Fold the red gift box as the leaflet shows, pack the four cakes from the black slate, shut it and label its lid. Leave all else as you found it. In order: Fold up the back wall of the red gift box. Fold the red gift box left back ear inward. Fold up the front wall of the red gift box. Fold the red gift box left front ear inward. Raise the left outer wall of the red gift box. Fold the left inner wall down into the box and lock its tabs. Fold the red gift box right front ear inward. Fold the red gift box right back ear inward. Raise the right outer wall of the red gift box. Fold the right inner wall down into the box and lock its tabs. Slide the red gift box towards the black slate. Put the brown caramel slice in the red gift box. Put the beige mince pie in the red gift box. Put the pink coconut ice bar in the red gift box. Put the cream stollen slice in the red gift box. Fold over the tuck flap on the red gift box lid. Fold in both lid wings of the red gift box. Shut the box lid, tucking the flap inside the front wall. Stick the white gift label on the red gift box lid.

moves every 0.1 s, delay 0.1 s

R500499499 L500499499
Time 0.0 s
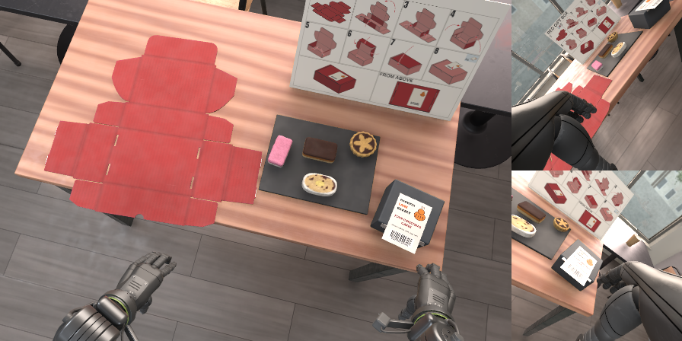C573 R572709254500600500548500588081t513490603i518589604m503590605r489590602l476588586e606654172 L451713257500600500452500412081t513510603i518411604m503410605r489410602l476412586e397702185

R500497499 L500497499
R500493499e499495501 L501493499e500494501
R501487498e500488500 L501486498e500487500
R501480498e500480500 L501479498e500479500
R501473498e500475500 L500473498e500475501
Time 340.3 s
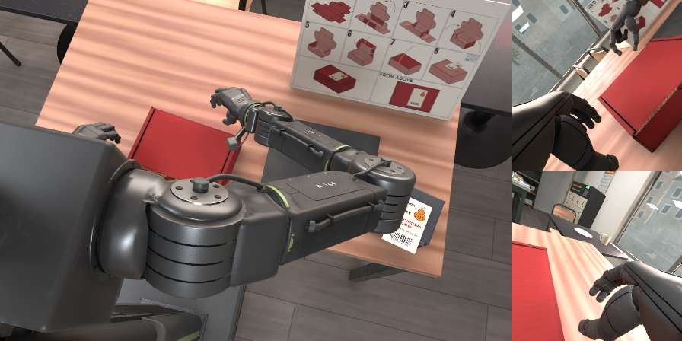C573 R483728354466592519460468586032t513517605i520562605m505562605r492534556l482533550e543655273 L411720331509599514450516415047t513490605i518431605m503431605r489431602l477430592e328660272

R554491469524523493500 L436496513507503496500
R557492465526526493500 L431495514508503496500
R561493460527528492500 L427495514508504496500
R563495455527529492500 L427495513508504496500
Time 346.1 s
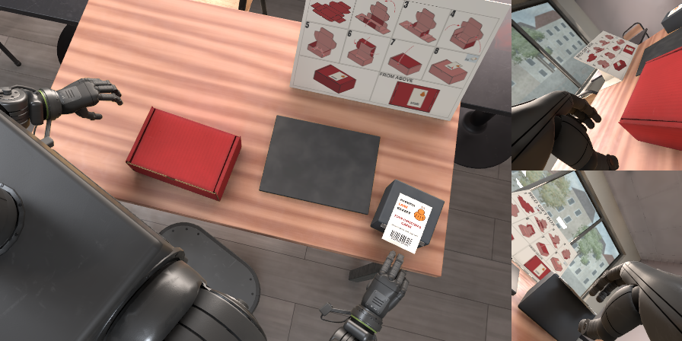C573 R571734269552554566525416549032t513517605i520562605m505562605r492534556l482533550e502675205 L416717354529594517419534452047t513490605i518431605m503431605r489431602l477430592e334639304

Re530485487
Re531485491
Re532485494
Re532485497
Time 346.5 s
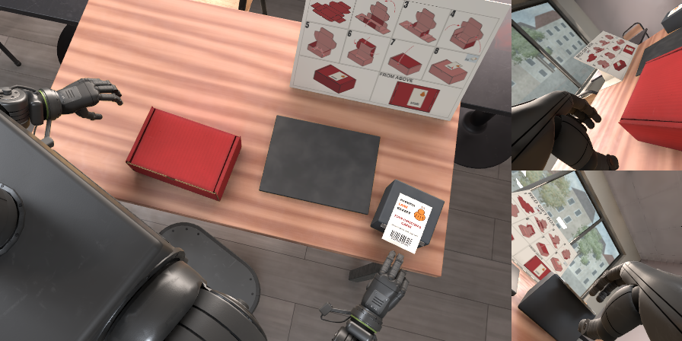C573 R571734270552554566524416549032t513517605i520562605m505562605r492534556l482533550e512670201 L416717354529594517419534452047t513490605i518431605m503431605r489431602l477430592e334639304

Re532485500
R502500501t500505500i500497500m500497500e529487504
R506500508t500507500i500495500m500495500e520494508
R509501517m500495500
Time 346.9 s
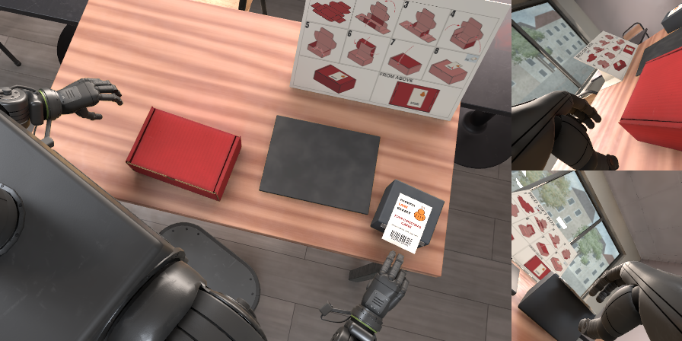C573 R571734270552554566525416549026t513521605i520559605m505559605r492534556l482533550e521666202 L416717354529594517419534452047t513490605i518431605m503431605r489431602l477430592e334639304

R512500523499500500500t500506500i500495500m500495500
R512500525t500505500i500495500m500495500
R511500522t500505500i500495500m500495500
R508500518t500505500i500495500m500495500
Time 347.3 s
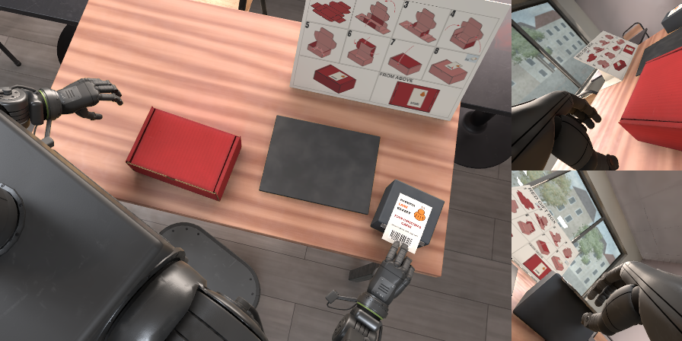C573 R575734278552554566525417549014t513527605i520554605m505553605r492534556l482533550e523667207 L416717354529594517419534452047t513490605i518431605m503431605r489431602l477430592e334639304

R505500511t500506500i500495500m500495500
Rt500506500i500495500m500495500
Rt500506500m500495500
R500500500t500503499i499499499m500499499
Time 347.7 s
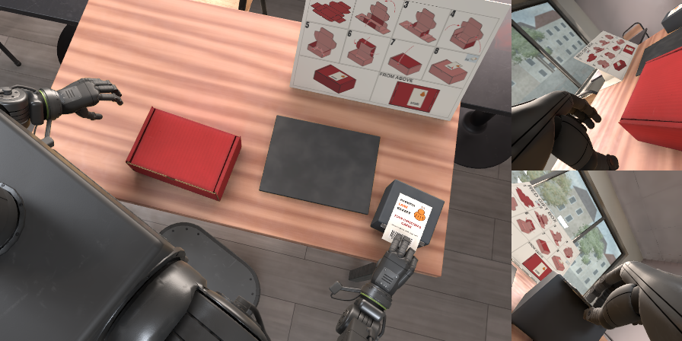C573 R576734280552554566525417549004t513532605i521549606m506549606r492534556l482533550e524668209 L416717354529594517419534452047t513490605i518431605m503431605r489431602l477430592e334639304

Rt500506497i499497499m500497498r500500499l500500499
Rt501508496i499496498m499496497r500500497l500500498
hold
Rl500500498
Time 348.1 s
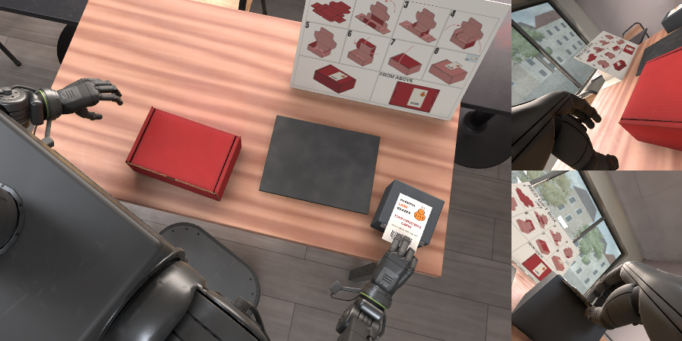C573 R576734280552554566525416549002t513535604i520549605m505549605r492534554l482533549e524668209 L416717354529594517419534452047t513490605i518431605m503431605r489431602l477430592e334639304

Rt501505499i499496499r500500498l500500498
R500499499t501506498m500495498r500500498
R499494497t501507498i499495499r500500498l500500498
R497488494t501508497i499494498m500494498r500500498
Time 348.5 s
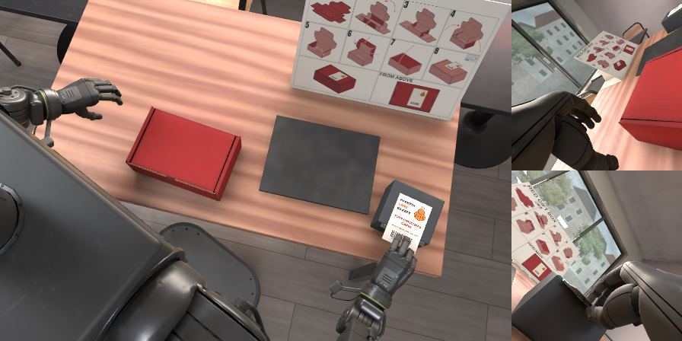C573 R576733280552554566525417549000t513536603i520549605m505548605r492534551l482533547e524668208 L416717354529594517419534452047t513490605i518431605m503431605r489431602l477430592e334639304

R495483490i499494498r500500498l501501498
R492479486i499494497r500500498
R492474483t500506498i499495498r500501498l500501498
R491470483
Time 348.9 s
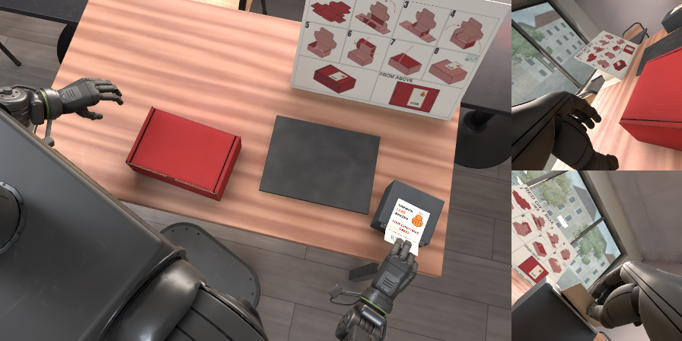C573 R575727276552555565525417550000t513537603i520546604m505546604r492534549l482534545e524663200 L416717354529594517419534452047t513490605i518431605m503431605r489431602l477430592e334639304

R491465482
R490463480r500501499l500501499e508465467
R488460476
R485458472
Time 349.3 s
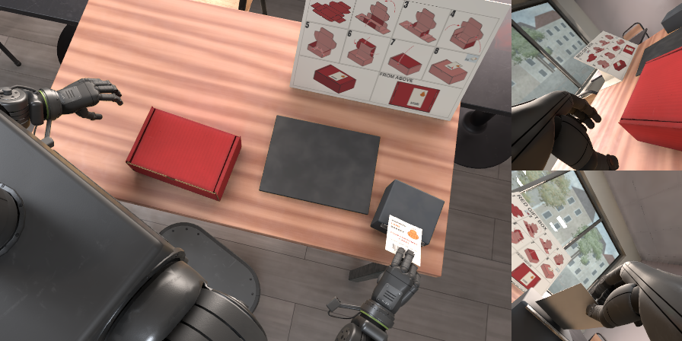C573 R571715270552555565525417550000t513537603i520546604m505546604r492535548l482535543e526652188 L416717354529594517419534452047t513490605i518431605m503431605r489431602l477430592e334639304

R480459472
R473463479t499506498r499501499
R462475499
R451487519501499499500
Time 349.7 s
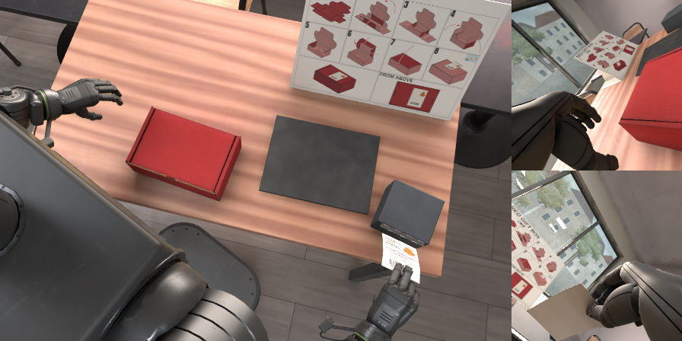C573 R563703263552555565525417550000t513537603i520546604m505546604r491536547l482535543e528638180 L416717353529594518419534452047t513490605i518431605m503431605r489431602l477430592e334639304

R445495533502499499500
R442498538502498499500e473530502
R441499540502497499500e472532506
R441500540e470533509
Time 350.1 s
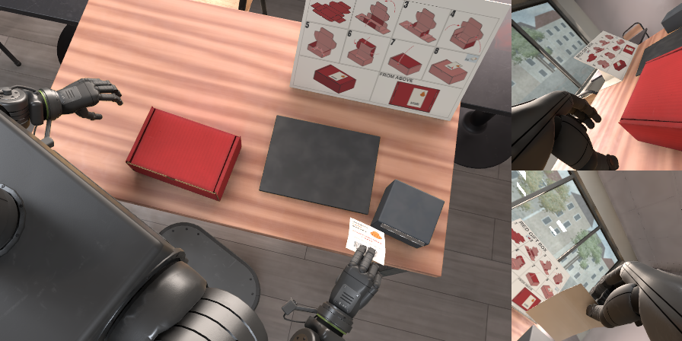C573 R544702274552553567524416549000t512537604i520546604m505546604r491536547l482535543e519647180 L416717354529594517419534452047t513490605i518431605m503431605r489431602l477430592e334639304

R441500540502497499500
R440500540502497500500
R439500539502496500500
R439499539502496500500
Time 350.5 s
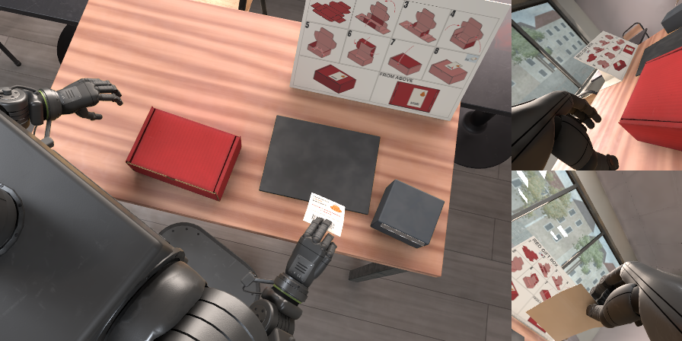C573 R525702287551552569522415548000t512537604i520546604m505546604r491536547l482535543e507658184 L416717354529594517419534452047t513490605i518431605m503431605r489431602l477430592e334639304

R439499538502496500500
R439499538502496499500
R439500538e464527526
R438500538501496500500
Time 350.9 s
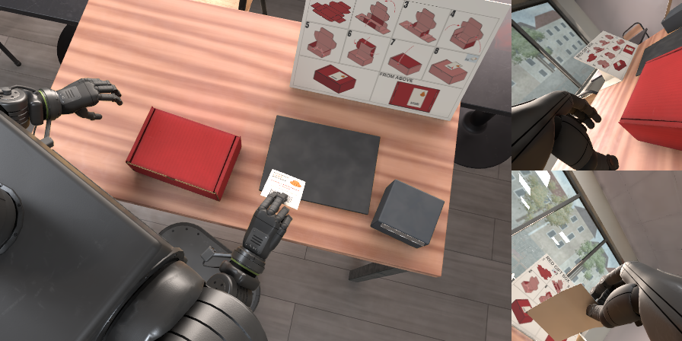C573 R505702300549550571519414547000t512537604i520546604m505546604r491536547l482535543e494668191 L415717354529594517419534452047t513490605i518431605m503431605r489431602l477430592e334639304

R438500538501496500500
R438501537
R439502538501497500500e464518536
R439503538e467516540
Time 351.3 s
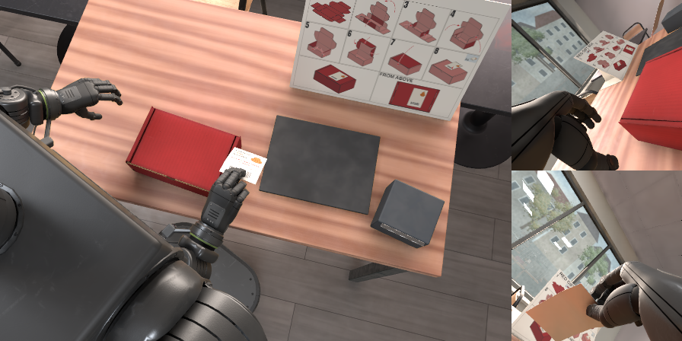C573 R485702312548549573518413547000t512537604i520546604m505546604r491536547l482535543e481674201 L415717354529594517419534452047t513490605i518431605m503431605r489431602l477430592e334639304

R440504538501498500500
R442506537
R448509533
R457511528
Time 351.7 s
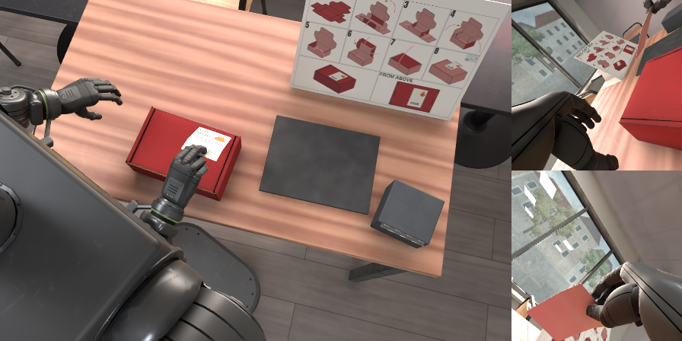C573 R466704324547548574517413546000t512537604i520546604m505546604r491536547l482535543e470678215 L415717354529594517419534452047t513490605i518431605m503431605r489431602l477430592e334639304

R473509518
R487505509
hold
hold
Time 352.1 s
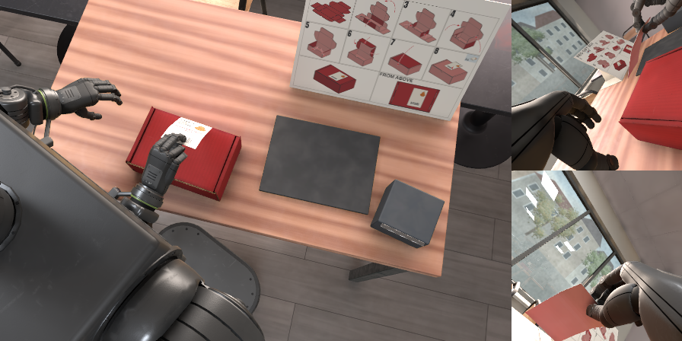C573 R459706329547548574517413546000t512537604i520546604m505546604r491536547l482535543e466679222 L415717354530594517419534452047t513490605i518431605m503431605r489431602l477430592e334639304

hold
R501501500 L503500499i500501500r500501500
R501509500500501499500 L516501496499502502500t500496499i500505500m500505500r500505500l500504500
R501517500499503498500e504504513 L532502492498504504500t500496500
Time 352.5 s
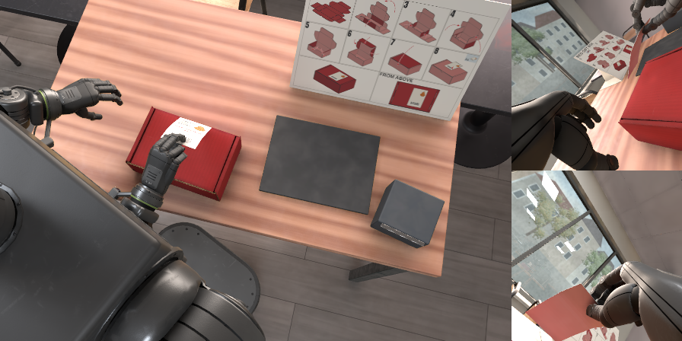C573 R459707329547548574517413546000t512537604i520546604m505546604r491536547l482535543e466679222 L417718353529594517419534453045t513490605i518432605m503432605r489432602l477430592e334640305

R501522500499503498500t498506498m500495498e508506519 L544503489497506507500t500495500i500505500m500505500r500505500l500504500
R501523501499503498500e509506520 L548505488496508510500t500496500i500504500m500504500r500504500l500504500
R501520500499502499500e508505517 L547506487495510512500t500496500i500502500m500501500
R500518497e507504514 L545507487494511514500t501482496i499509499m500505499
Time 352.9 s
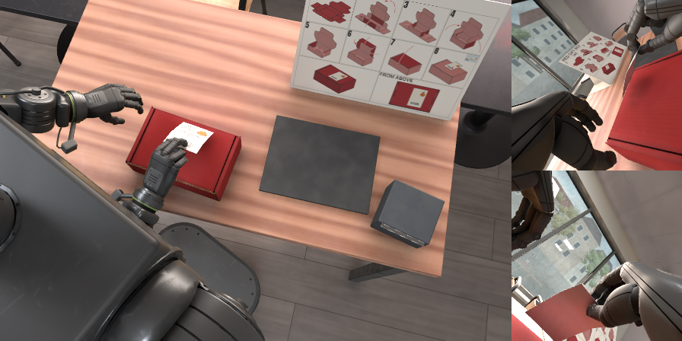C573 R459714329550548572516413546000t512537604i519546604m505546605r491536547l482535543e469681228 L432719349522597511413525458034t513484605i518438605m503438605r489438602l477436592e340642327

R498517492e508503510 L544506487494511515500t500497500i500501500m500501500
R497518488e509503509 L545506486494511514500t501484496i500509498m500505499
R497519487e509503510 L546505485494510513500t499508502i500496501m500499501
R497520487e507503512 L547504485495509511500t499507501
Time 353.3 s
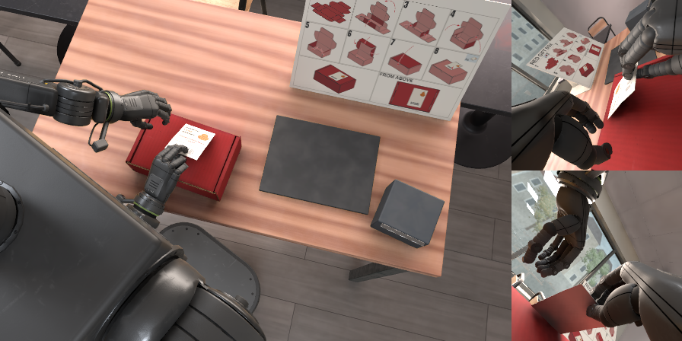C573 R458720326551548572517413547000t512537604i519546604m505546605r491536547l482535543e472682231 L446722345507600504406508467017t514472603i518444604m503441605r489438602l477436592e353649341

R498520490e506502515 L544504486496507507500
R498519492e504501516 L540504487498505504500i500498500m500499500
R499516495e501501515 L532507489
R499513496 L523510491
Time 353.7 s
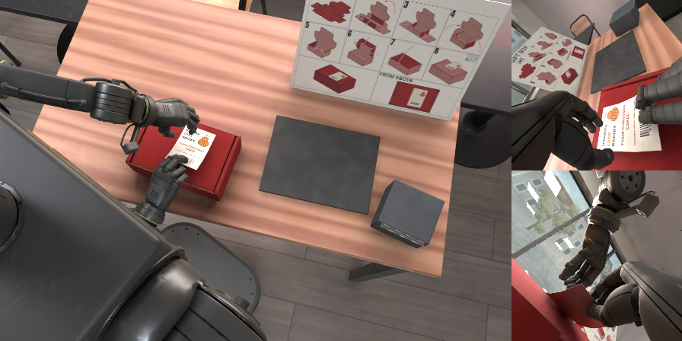C573 R457726324551548572517413547000t512537604i519546604m505546605r491536547l482535543e473682236 L459724341500600500404500474031t512482604i517439605m503439605r489438602l477436592e365658343

R500508497 L514514494
L506517496
L502520498
L501520499
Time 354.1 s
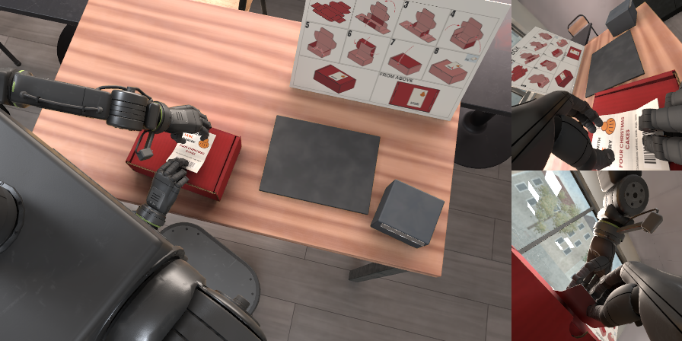C573 R457729323551548572517413547000t512537604i519546604m505546605r491536547l482535543e473682238 L462729339500600500404500474031t512483604i517439605m503439605r489438602l477436592e369662341

L501514499
Rt499508497i500496499 L500508499
hold
Rt499509497 Lt499498500m500498501
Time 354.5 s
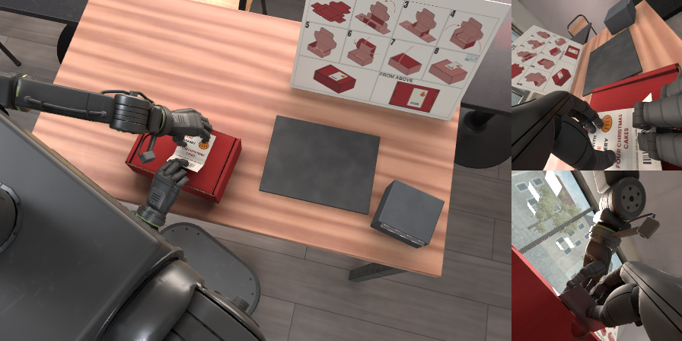C573 R457729323551548571517413547000t512535604i520545604m505545605r491536547l482535543e473682238 L463731339501600500404501474033t513484604i517439605m503440605r489438602l477436592e370663340

Rt499510496i499497499
Lt499497500
Rt500505499i500499500m500497499 Lm500498501
R500497500t500499500i501500500m500499500
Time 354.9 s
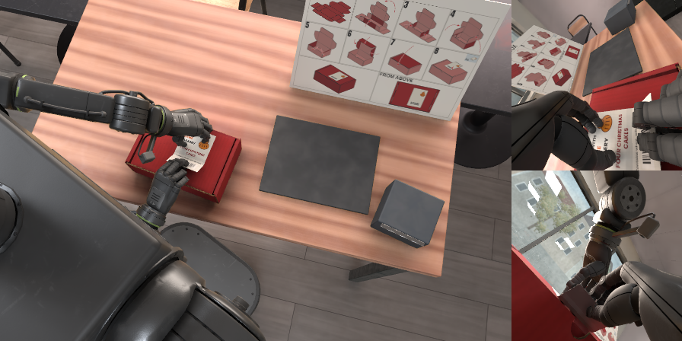C573 R457729323551548571517413547000t512536604i520545605m505546605r491536547l482535543e473682238 L463731339501600500404501474033t513484605i517439605m503439605r489438602l477436592e369663340

R501496501i500501500m500501500 Lt499497500
R501495501t500498500i500502500m500502500 Lt499496500m500497501
R501495500t500499500i500503500m500503500
R500496497t500498499i500503500m500504500 Lt498496500i501500501
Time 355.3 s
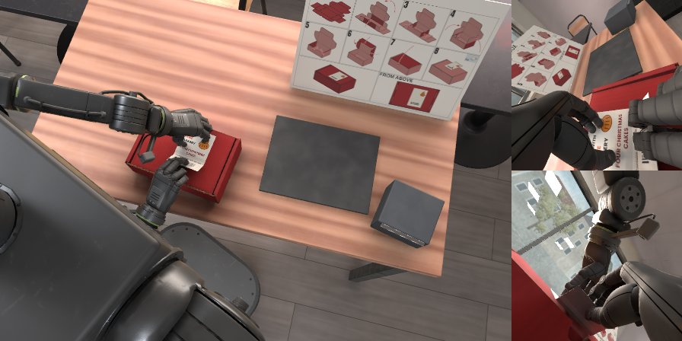C573 R457727324551548571517413547004t512531605i520547605m505547605r491536547l482535543e473682237 L463731339501600500404501474032t513484605i517438605m503439605r489438602l477436592e369663340

R499497495t500491499i500509500m500509500r500498502l500498502
R498498493t500487498i500512501m500511500r501497503l500499502
R498498492t500489498i500509501r500499505l501498505 Lt498496499m500497501
R497498491t500493497r500500503l500499503
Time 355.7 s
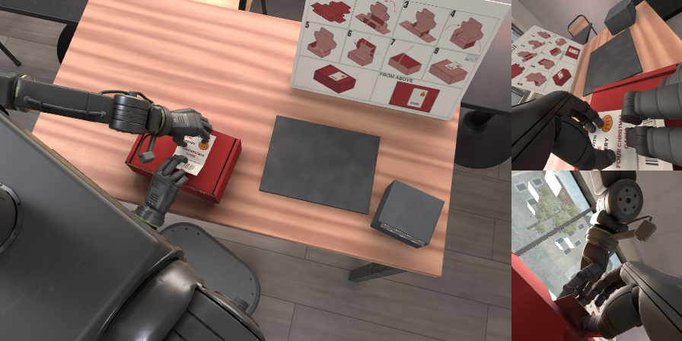C573 R457727323551548572517413547028t513518605i520558605m505558605r492534550l482534545e473682236 L463731339501600500404501474032t513484605i518440606m503439605r489438602l477436592e369663340

R497498491t499497498r500500502 Lt498495499i500498500
R497498491t499500499r500500502l500500501 Lm500497502
R497498491l501500501e496499490 Li499495501
R496498490t498503500r500500502e494499489 Lt499498500i499494501
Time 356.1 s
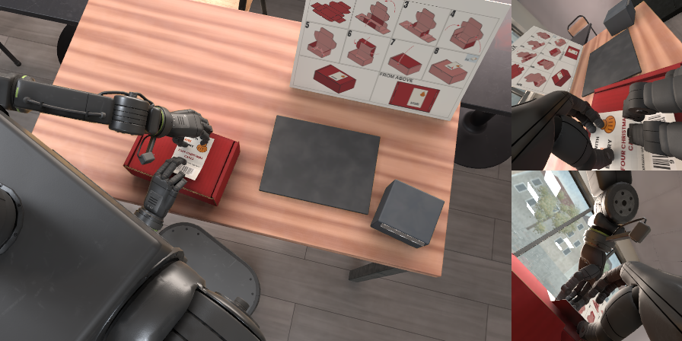C573 R456726321551548572516413546032t514515604i520558605m505559605r492534553l482533548e473682234 L463731339501600500403501474028t512482604i518442605m504440605r489438602l477436592e369663340

R496498490t497504500r500500502l500500501e493498488 Li499494501m499496502
R496498490t497504500l500500502e493498488 Li499493501m499495502
R497498492t498504500r500500502 Lt499499500m499494502
Rt500502501r500500501 Lt499500500i499493501
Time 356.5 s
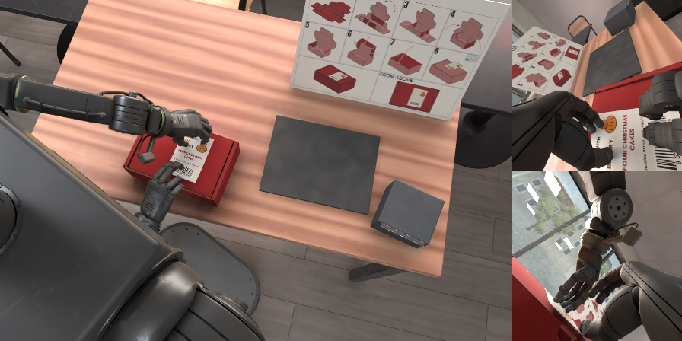C573 R454726317551548572516413547028t512519604i520558605m505559605r492534555l482533550e471681230 L462731339501600501403501474028t512480604i517440605m503439605r489438602l477436592e369663340

Rt501501501 Lt500502500
hold
Lt500503501
Lm500495503
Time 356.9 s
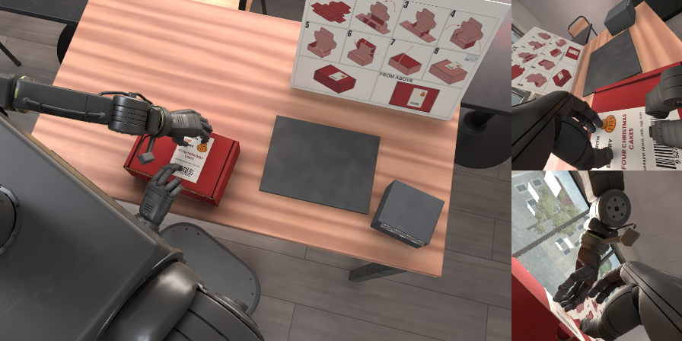C573 R454726317551548572516413547027t512520605i520558605m505559605r492534555l482533550e471681230 L462731339501600501403502474029t512480605i517438606m503439605r489438602l477436592e369663340

Lt500503501i500493501
Lt501504500
R502500501 Lt501505500
Li501495500
R502500501
R502500501
Lm500494502
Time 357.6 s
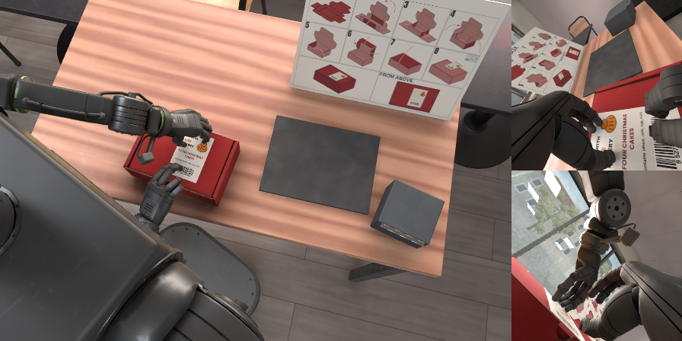C573 R455726317551548572517413547027t512520605i520558605m505559605r492534555l482533550e471681230 L463731339502600501403502474034t513484604i518436605m503439605r489438602l477436592e369663340

Lt500499500i500498500m500497501
Lt501490499i500505500m500501500
R501500500 Lt501481496i499510499m500504499
R501499499 Lt502472491i499515497m500507498
R500499497e495499495 Lt502480493m500505498
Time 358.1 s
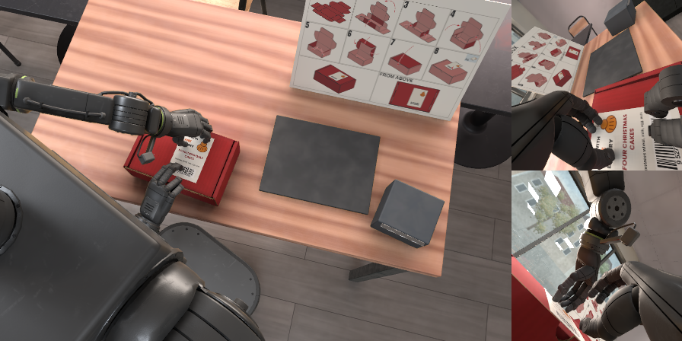C573 R455726317551548572517413547027t512520605i520558605m505559605r492534555l482533550e471681230 L463731339502600501403502474020t513473603i518439605m503441604r489438602l477436592e369663340

R499498495e493498493 Lt499514503i500497501m500495501
R498498495e493498492 Li501490503m500491503
Lt498521506i501487504m500489504
R500500498 Lt499513502i501486503m500490503
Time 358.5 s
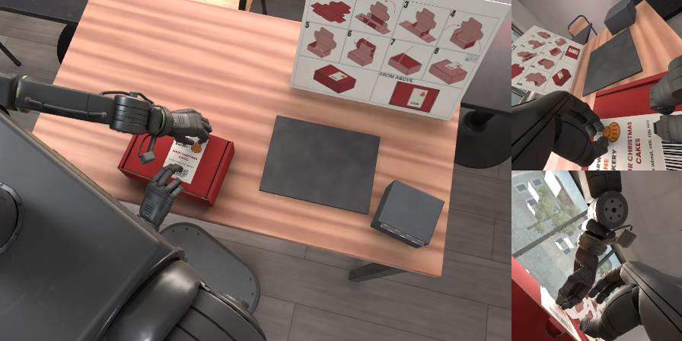C573 R454725316551548572516413547027t512520605i520558605m505559605r492534555l482533550e469681227 L462731339501600501404501474016t514473602i517446603m504443603r489438602l477436592e369663340

R502500500 L502500500500500500500t499512502i501486503m500491503
R502500501 Lt499510502i501486502m500491503
Lt500504501
Lt500499500m499497501
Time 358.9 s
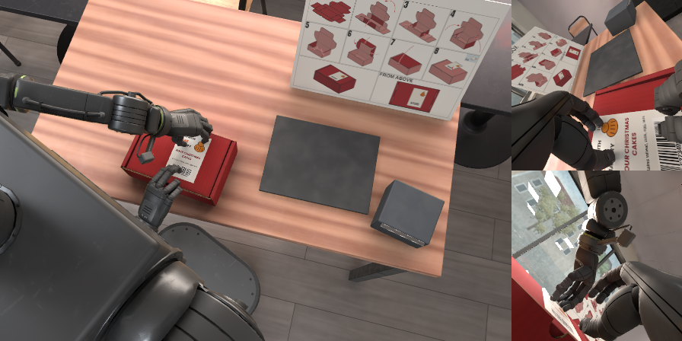C573 R454725316551548571517413547027t512520605i520558605m505559605r492534555l482533550e469681227 L463731339502600501404502474039t512486605i518434606m504435606r489438602l477436592e369663340

Lt500497499i500498499m499498501
Lt500497499i500504499m499498501
Li499507499m500499501
Lt500499500i499507500m500500501
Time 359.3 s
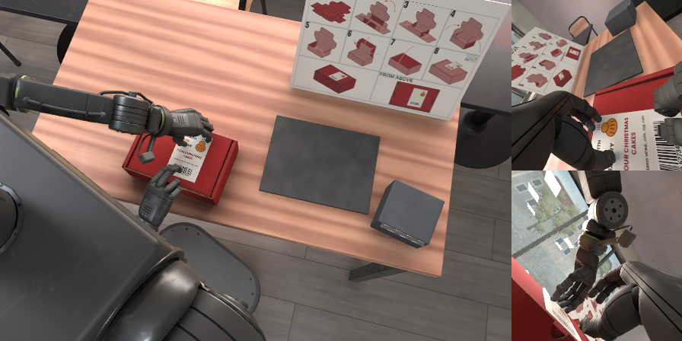C573 R454725316551548571517413547027t512520605i520558605m505559605r492534555l482533550e469681227 L463731339502600501404502474037t512483604i518432606m503435606r489438602l477436592e369663340

R502500499 Lm500501501
R510495492e504498486
R522490484e511496470 L499502499m500501501
R537486478e523495460 L495499493499500502500m500502500
